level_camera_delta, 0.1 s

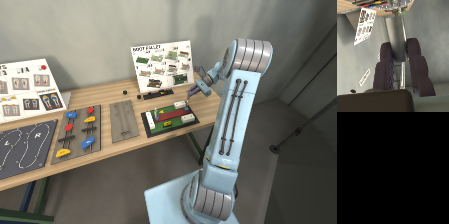R 111 428 551, -84 46 -29, 33 0 -94, 15. Camera 1448, 0 73 69, 100 0 0

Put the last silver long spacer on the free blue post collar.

R500503500500499500485
